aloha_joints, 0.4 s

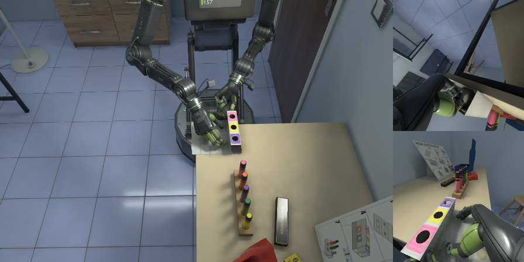R joints 25 26 -46 96 26 -42 60, 512 -21 16, 7 61 -79, 100 -2 8, 68, tips 20 10 125, 24 91 126, 8 94 125, -10 40 65, -21 39 59. L joints -14 2 -27 112 7 -30 -132, 439 14 40, 100 -1 0, 0 81 59, 0, tips 15 -42 123, 18 -56 125, 5 -50 123, -10 -43 55, -22 -42 50. Torso joints 423. Base. Camera 1172 -109 967, -58 0 -81, 3 100 -3
[-0.238, 0.034, -0.468, 1.948, 0.122, -0.517, -2.308, 0.00, 0.015, -0.042, 0.123, 0.018, -0.056, 0.125, 0.005, -0.050, 0.123, -0.010, -0.043, 0.055, -0.022, -0.042, 0.050, 0.436, 0.448, -0.805, 1.674, 0.447, -0.736, 1.054, 0.71, 0.020, 0.010, 0.125, 0.024, 0.091, 0.126, 0.008, 0.094, 0.125, -0.010, 0.040, 0.065, -0.021, 0.039, 0.059, 0.423, 0.000, 0.000, 0.000]

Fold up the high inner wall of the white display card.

[-0.228, 0.080, -0.472, 1.929, 0.212, -0.447, -2.276, 0.01, 0.009, -0.065, 0.112, 0.020, -0.035, 0.115, 0.006, -0.045, 0.120, -0.010, -0.044, 0.055, -0.021, -0.042, 0.050, 0.427, 0.442, -0.812, 1.659, 0.438, -0.738, 1.055, 0.76, 0.015, 0.003, 0.124, 0.024, 0.090, 0.126, 0.006, 0.091, 0.126, -0.010, 0.041, 0.065, -0.021, 0.039, 0.059, 0.423, 0.000, 0.000, 0.000]
